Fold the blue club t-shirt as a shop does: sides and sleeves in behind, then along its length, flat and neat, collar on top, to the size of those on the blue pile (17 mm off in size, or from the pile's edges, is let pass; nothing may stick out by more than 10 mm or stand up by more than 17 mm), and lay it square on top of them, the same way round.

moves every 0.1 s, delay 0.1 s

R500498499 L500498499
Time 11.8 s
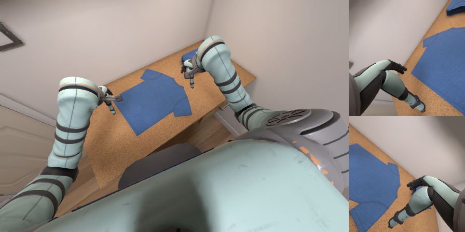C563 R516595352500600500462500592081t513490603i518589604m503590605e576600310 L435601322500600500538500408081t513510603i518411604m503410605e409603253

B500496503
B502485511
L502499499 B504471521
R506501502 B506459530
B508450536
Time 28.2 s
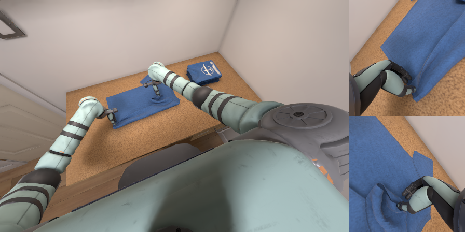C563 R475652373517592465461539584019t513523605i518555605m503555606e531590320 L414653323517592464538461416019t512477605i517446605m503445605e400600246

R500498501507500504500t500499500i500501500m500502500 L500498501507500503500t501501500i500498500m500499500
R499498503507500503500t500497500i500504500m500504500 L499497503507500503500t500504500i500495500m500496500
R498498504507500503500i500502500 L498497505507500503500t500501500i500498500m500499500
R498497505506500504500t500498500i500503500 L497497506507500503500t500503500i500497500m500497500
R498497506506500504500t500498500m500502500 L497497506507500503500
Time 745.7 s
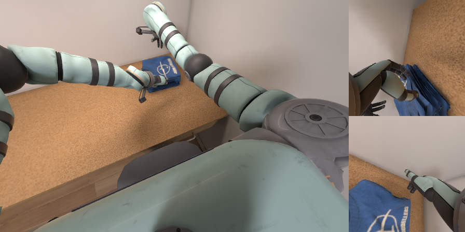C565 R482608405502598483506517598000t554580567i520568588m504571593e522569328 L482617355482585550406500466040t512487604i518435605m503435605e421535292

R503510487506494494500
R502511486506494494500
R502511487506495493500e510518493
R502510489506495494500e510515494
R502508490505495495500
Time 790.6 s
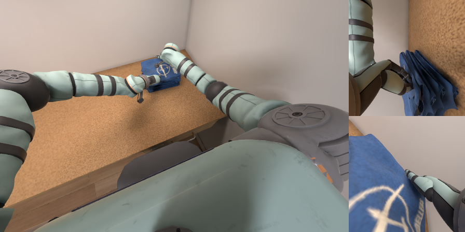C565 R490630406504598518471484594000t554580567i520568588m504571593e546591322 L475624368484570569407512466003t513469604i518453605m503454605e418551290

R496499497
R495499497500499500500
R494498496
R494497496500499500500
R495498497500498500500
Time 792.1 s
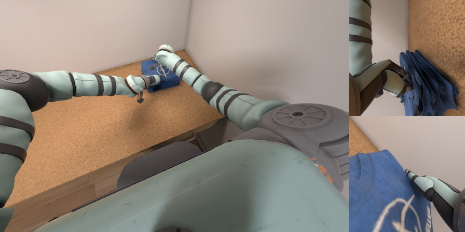C565 R482630403503598518465484592000t554580567i520568588m504571593e542591321 L475624368484570569407512466003t513469604i518453605m503454605e418551290

R496498499499500501500
R496498502
R497497503500500502500
R497496503500500502500
R497497503499500502500
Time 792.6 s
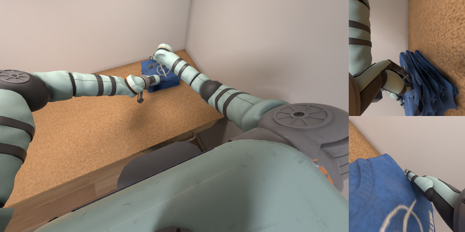C565 R479630404500599517465484592000t554580567i520568588m504571593e540589322 L475624368484570569407512466003t513469604i518453605m503454605e418551290

R497498503
R497497503500500502500
R497497502500500502500
R497498502499500502500
R497497502
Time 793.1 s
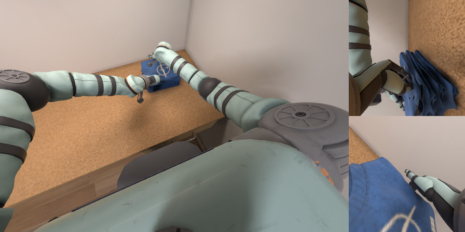C565 R477630406497599516466484593000t554580567i520568588m504571593e538587323 L475624368484570569407512466003t513469604i518453605m503454605e418551290

hold
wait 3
R500498499
R500498500
hold
hold
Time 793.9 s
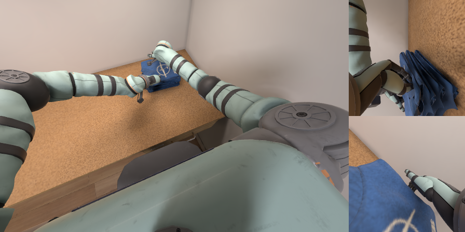C565 R477630407496599515466484593000t554580567i520568588m504571593e537586324 L475624368484570569407512466003t513469604i518453605m503454605e418551290

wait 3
R499497499
R499494499499501500500
R499490498497503500500
R499487498496504500500
R499484499496505500500
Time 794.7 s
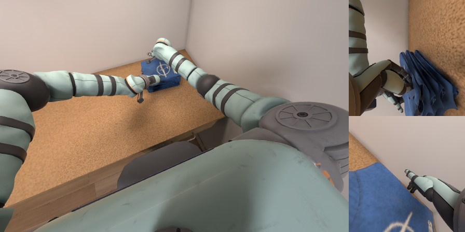C565 R476627407497599512469487594000t554580567i520568588m504571593e536585324 L475624368484570569407512466003t513469604i518453605m503454605e418551290

R500482499495507499500
R501481499494508499500
R501481499494507499500
R501482499494507499500
R502483498493508499500
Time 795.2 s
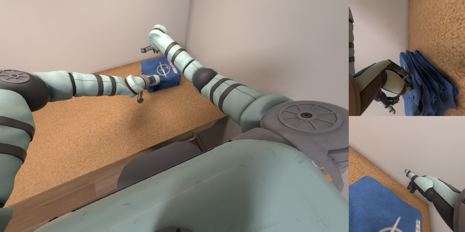C565 R477618407499600502481498598000t554580567i520568588m504571593e531579326 L475624368484570569407512466003t513469604i518453605m503454605e418551290

R503484498493508499500
R503484499494507500500
R504486499494507499500
R505487499494508499500
R506488498494508499500
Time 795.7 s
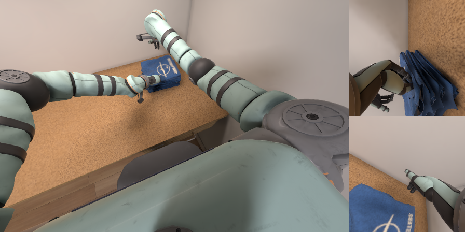C565 R478611407499599489496511599000t554580567i520568588m504571593e526571329 L475624368484570569407512466003t513469604i518453605m503454605e418551290

R506489498494507499500
R505491498495505500500
R505493498497504499500
R504495498498503499500
R502496498499502500500
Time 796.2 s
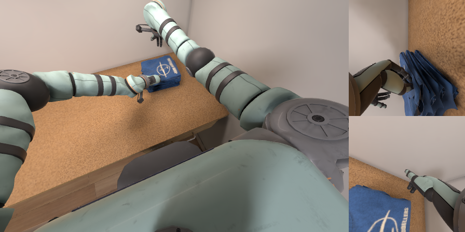C565 R481607407499598480507520598000t554580567i520568588m504571593e523563331 L475624368484570569407512466003t513469604i518453605m503454605e418550290

R502497497499501500500
hold
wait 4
R501498497
hold
hold
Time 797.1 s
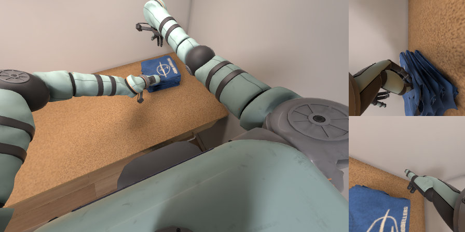C565 R481606407498598479508521597000t554580567i520568588m504571593e522562331 L475624368484570569407512466003t513469604i518453605m503454605e418550290

hold
R501498497
R502498496501500500500
R504499495501499499500
R505500495502499498500
R506501494502498498500
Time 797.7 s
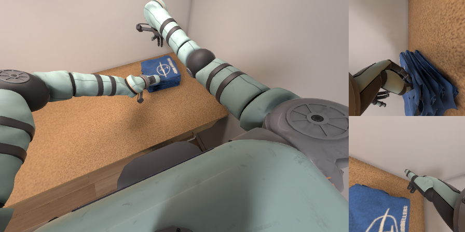C565 R482607406499598480508520598000t554580567i520568588m504571593e524565330 L475624368484570569407512466003t513469604i518453605m503454605e418550290

R507501494502498498500
R507502494503498497500
R507504493503497497500
R507505493503497497500e510511498
R507506494503497497500e510509499
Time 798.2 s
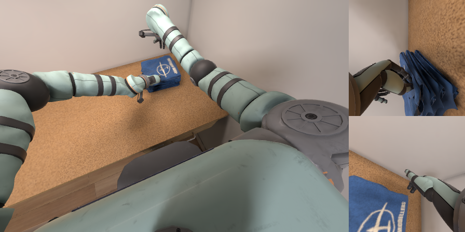C565 R486609404505599485504515599000t554580567i520568588m504571593e528573328 L475624368484570569407512466003t513469604i518453605m503454605e418550290

R506507495503497497500
R505508495503497497500
R505508495503497497500
R505509496503497497500
R505511496502498497500
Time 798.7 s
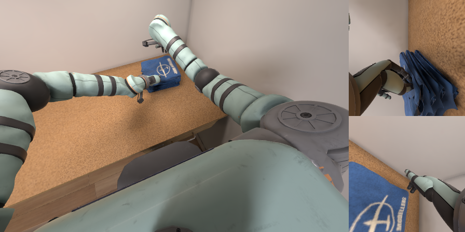C565 R489614402511599492499509600000t554580567i520568588m504571593e533580327 L475624368484570569407512466003t513469604i518453605m503454605e418551290

R504512496503498497500
R503512497503497497500
R502513498503497497500
R502513498503497497500
R502512498502498498500
